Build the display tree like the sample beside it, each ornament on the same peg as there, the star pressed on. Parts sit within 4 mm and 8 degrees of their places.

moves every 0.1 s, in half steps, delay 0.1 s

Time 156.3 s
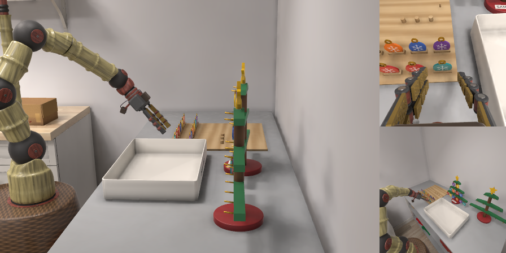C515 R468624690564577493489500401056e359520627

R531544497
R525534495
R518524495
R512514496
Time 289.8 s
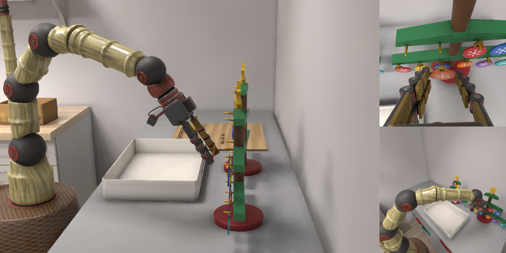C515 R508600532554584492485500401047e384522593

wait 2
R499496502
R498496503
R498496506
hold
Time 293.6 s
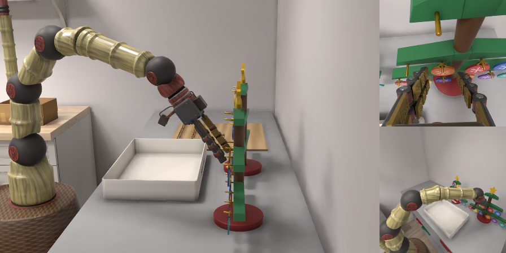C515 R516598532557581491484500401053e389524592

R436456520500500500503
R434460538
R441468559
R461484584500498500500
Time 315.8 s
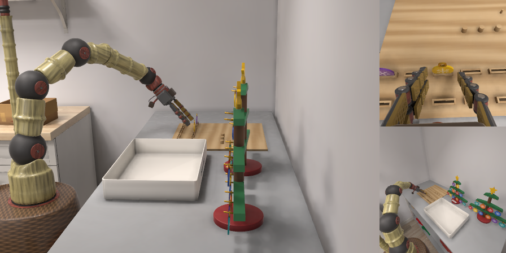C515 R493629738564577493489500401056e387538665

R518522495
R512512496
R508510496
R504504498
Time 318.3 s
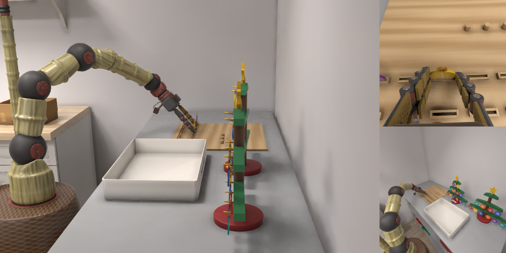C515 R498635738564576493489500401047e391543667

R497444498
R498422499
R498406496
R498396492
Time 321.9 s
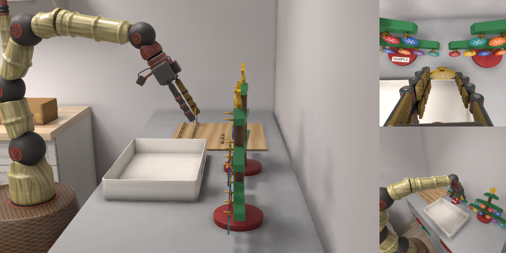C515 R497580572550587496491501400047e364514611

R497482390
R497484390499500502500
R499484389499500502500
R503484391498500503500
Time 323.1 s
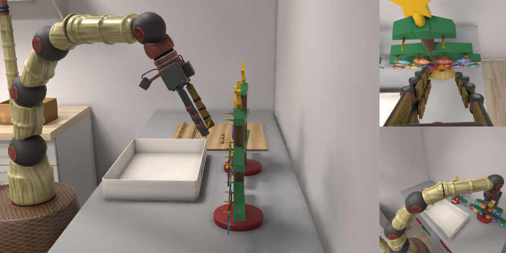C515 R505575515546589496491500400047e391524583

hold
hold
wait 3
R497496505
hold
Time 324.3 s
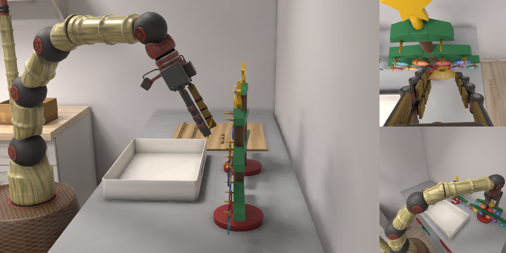C515 R506575515546589496491500400047e391525582

R522498500
R527498499
R526498498
R522498500499500497500
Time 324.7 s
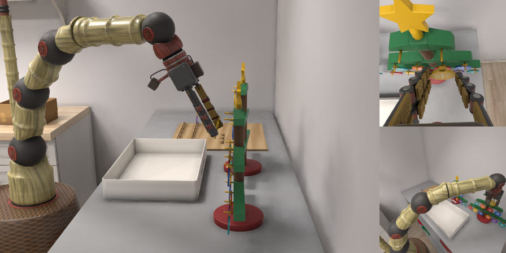C515 R511575514546589496491500400047e395527581

R519498501
R516496501
R512498501
R507500500
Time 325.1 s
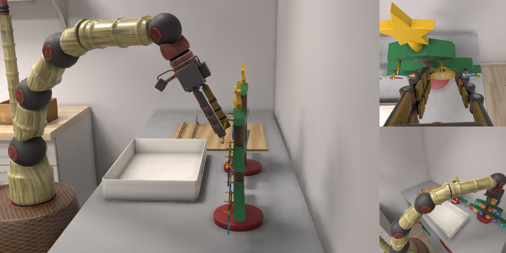C515 R516576514547588496491500400047e399529579

R503498499
hold
hold
hold
hold
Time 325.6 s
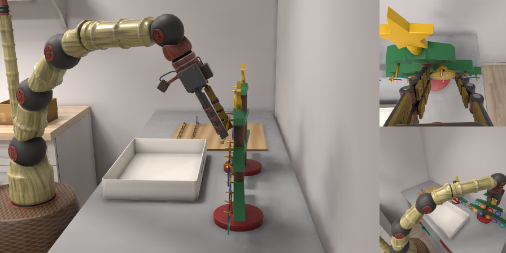C515 R517576514547588496491500400047e400530578

R498498503
R498498503500500500510
R498496503500500500506
hold
hold
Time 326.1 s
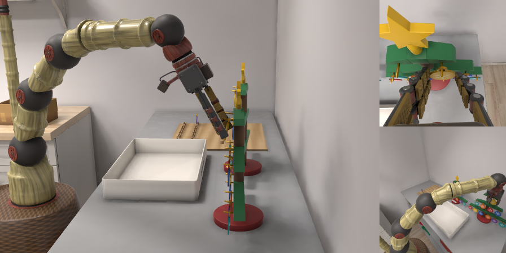C515 R517576514547588496491500400048e400530578

hold
hold
hold
hold
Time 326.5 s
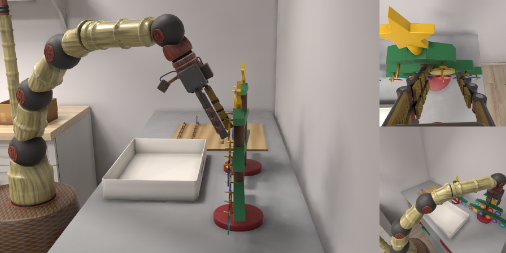C515 R517576514547588496491500400053e400530578

R493488503
R488478504
R478468504
R468464505
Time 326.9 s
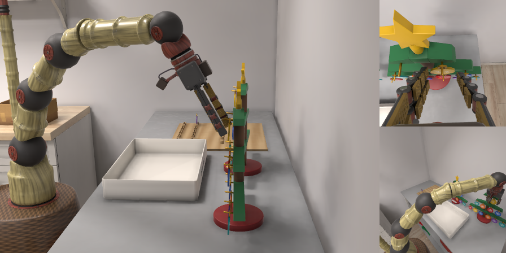C515 R516574514547588496491500400053e399529579

R453458509
R442454519500500500503
R438458538
R446470560500500500500
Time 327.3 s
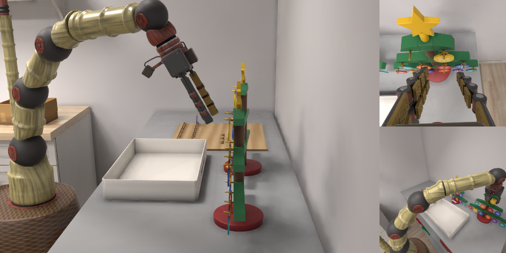C515 R506566517547588496491500400053e392524582

R463488584
R479506599499500497500
R490516609
R493520611501500498500
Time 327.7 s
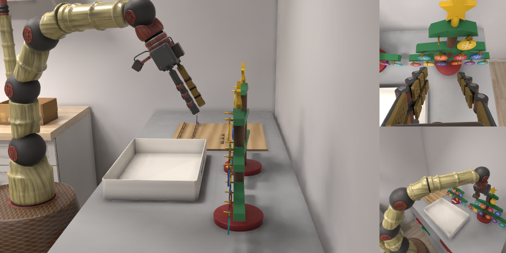C515 R499565535549587495490499400056e380517594

R495520612501500498500
R495520612
R492520613501498498500
R492518613501498496500
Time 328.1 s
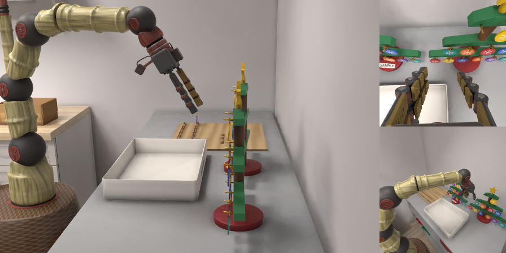C515 R499570558550587494490499401056e370514605

R493520611
R495520612502500497500
R495522612
R495520612501500498500
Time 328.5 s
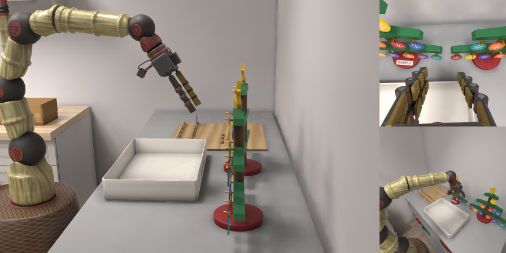C515 R498575582552585494490500401056e361513612

R493518611499500497500
R493520611501498496500
R494522609502498497500
R494520609
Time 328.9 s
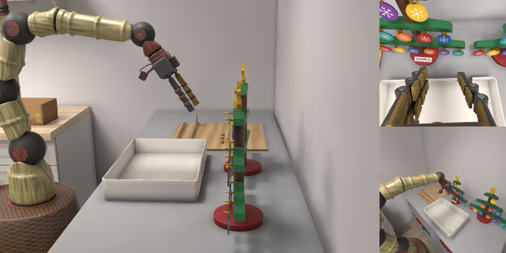C515 R497580605554584494490499401056e355513616

R494522609502500497500
R496520610
R494520609502498497500
R494520609
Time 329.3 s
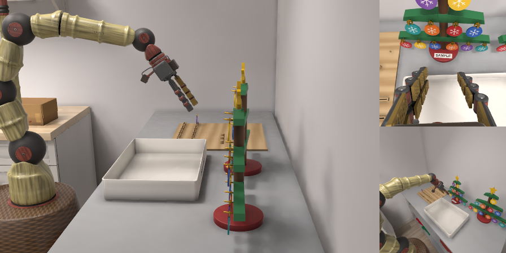C515 R496585629555583493489499401056e354514617

R496522608501500498500
R496520608502500497500
R494522609502498497500
R494522609502498497500
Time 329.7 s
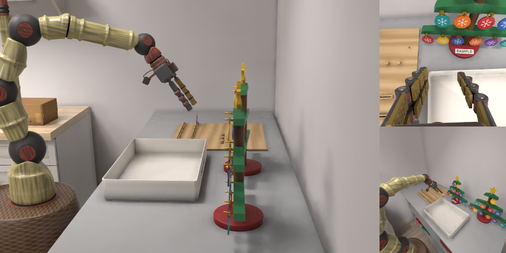C515 R495590652557582493489499401056e358515620

R496520608
R496522608502500497500
R496522608
R494522609501498496500
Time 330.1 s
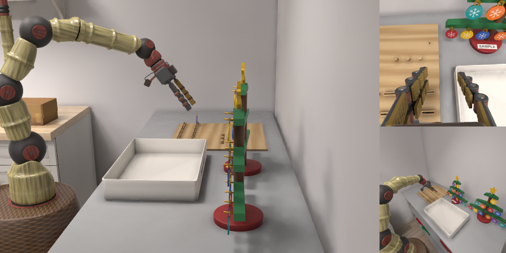C515 R494595676559581493489500401056e365517626

R496518608
R496520608
R496520608502500497500
R494520609
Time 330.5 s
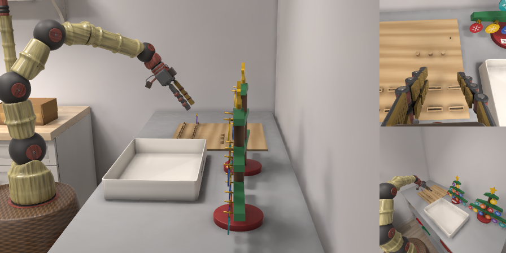C515 R493600699560580493489499401056e373520636

R493520608502498497500
R496520608501498496500
R496520608
R496520608
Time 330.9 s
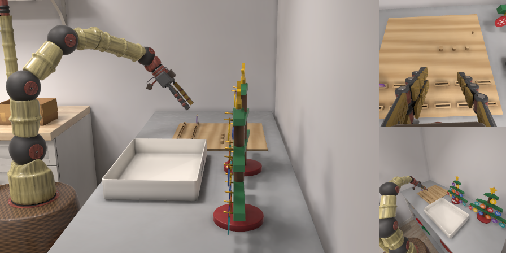C515 R493605723562578492489499401056e380525650

R494522607502500497500
R494522607
R494524607
R496526603501498498500
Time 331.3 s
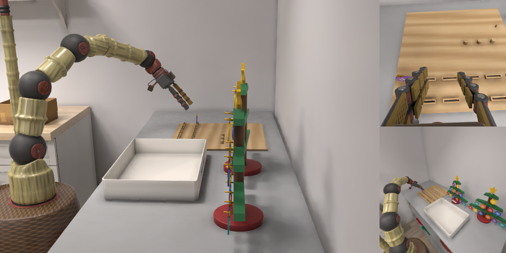C515 R492611746563577492488500401056e386534666

R497524594
R495520583502498497500
R496516564
R496512550
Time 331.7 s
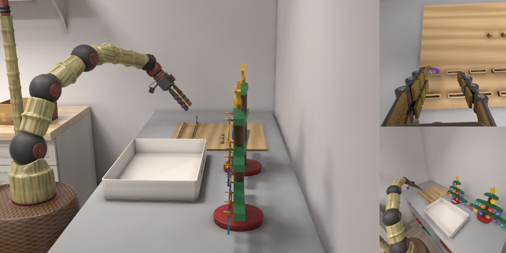C515 R491617766564577493489500401056e391545681

R498506532
R497502519
R498500506
Re506534513
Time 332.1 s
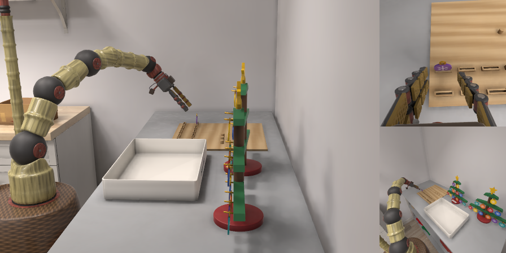C515 R491619773564577493489500401056e392551687

R499496497500500500500
hold
hold
hold
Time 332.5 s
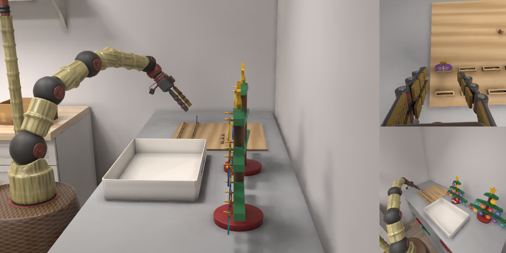C515 R491619773564577493489500401056e392552688

hold
R499496494
R498494492
hold
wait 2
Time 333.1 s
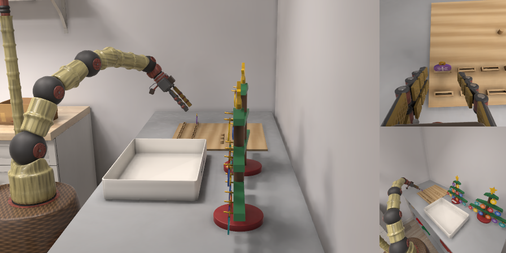C515 R491619772564577493489500401056e392552687

R502504497
R507514497
R517532497
R526544498
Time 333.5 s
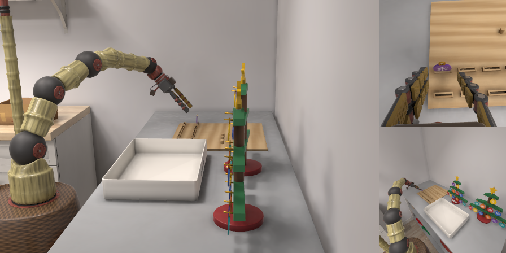C515 R492621772564577493489500401056e393552688

R531550494
R529544493
R523534494
R518524495
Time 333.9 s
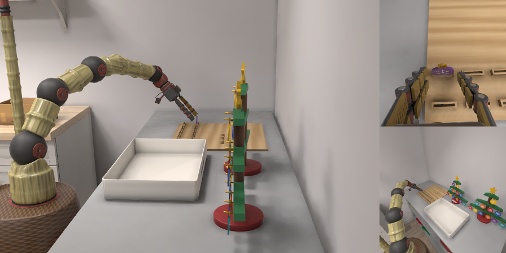C515 R499632772564577493489500401056e397558689

R512516496
R508510496
Re508534510
R501496496
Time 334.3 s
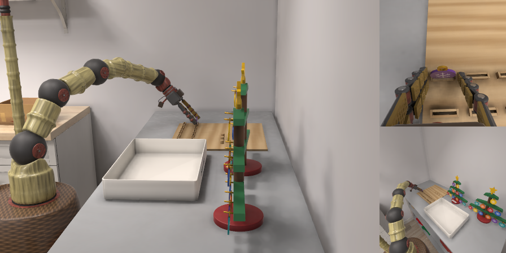C515 R501636772564577493489500401056e399561690

hold
R499496497500500500488
hold
hold
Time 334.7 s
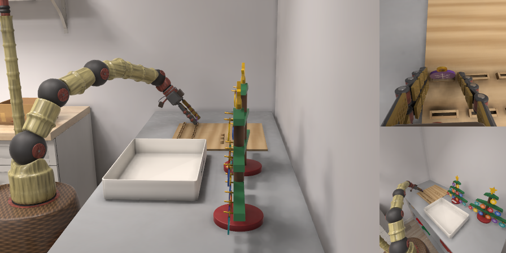C515 R502636771564577493489500401056e399562690

hold
hold
hold
hold
R497496498501500498496
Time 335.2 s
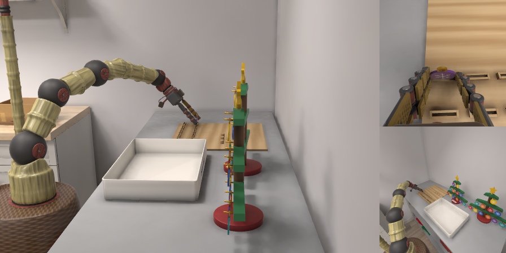C515 R502636771564577493489500401047e399562690

hold
R498496496500500500500
hold
hold
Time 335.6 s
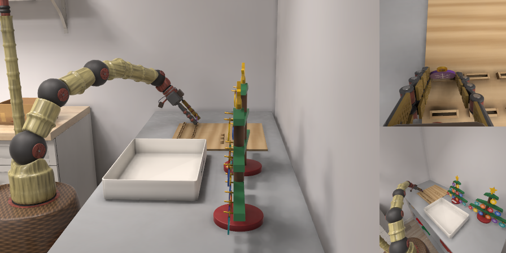C515 R502636771564577493489500401047e399562690

hold
R498486499
R497474498
R497456498
R498442496
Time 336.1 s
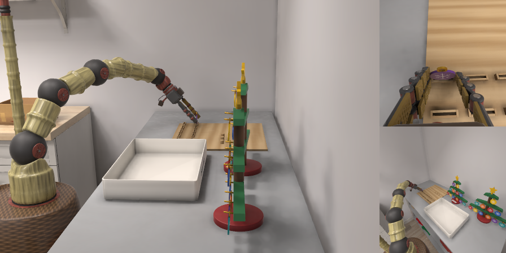C515 R501633771564577493489500401047e399561690

R499420497
R499404494
R497396491
R496396481
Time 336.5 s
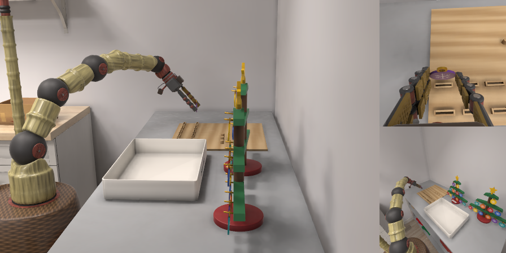C515 R501616771564577493489500401047e398557689

R499410458
R498432434
R496458408
R496472394501500503500
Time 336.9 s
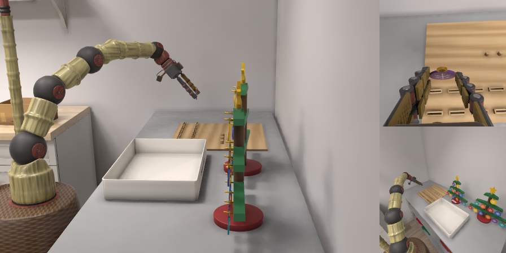C515 R502600761564576493489500401047e396547682

R497482385
R497484385
R497486385
R496484384498502503500
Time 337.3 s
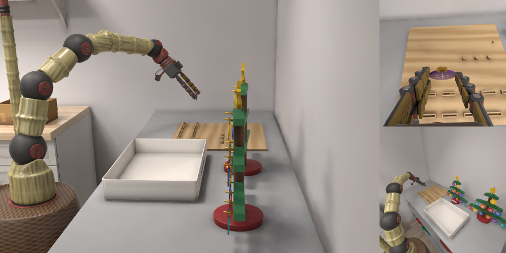C515 R501597738563577494490501401047e389534664

R496484384
R497482385
R497482385
R496484384501502503500
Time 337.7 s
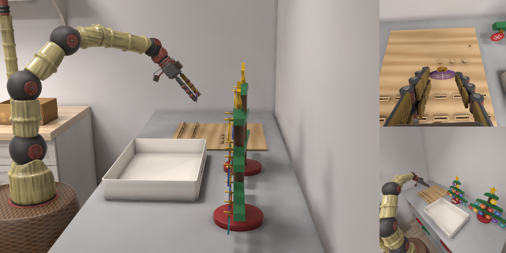C515 R501594714562578493489500401047e383526649

R497484385
R497484385
R496484387498500503500
R494484386
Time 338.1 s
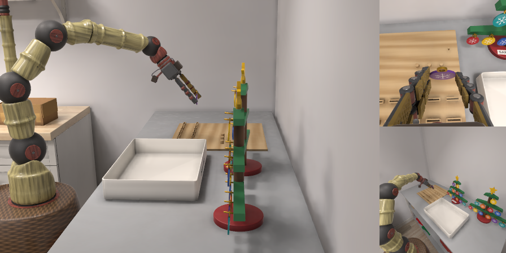C515 R501592690562579494489501401047e375521635

R497482385
R497484385499502502500
R497484385
R497484385499502502500
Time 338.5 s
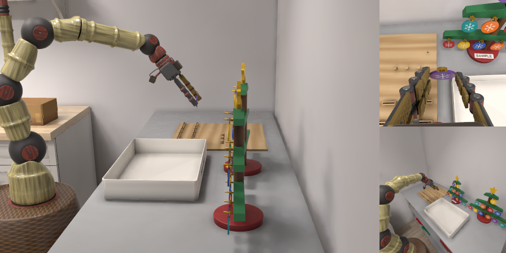C515 R500589666560580494489500401047e367517625

R497484385
R496484384499502502500
R496484384
R497484385499500502500
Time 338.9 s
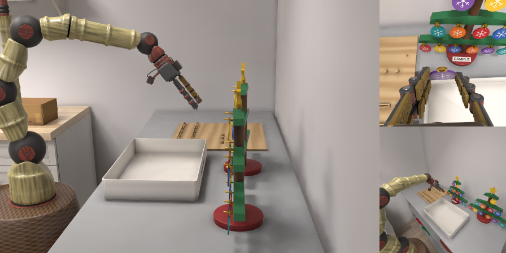C515 R500586642560580494489500401047e359516619

R497484385499500502500
R497484385499502502500
R497486385499502502500
R497484385499502502500
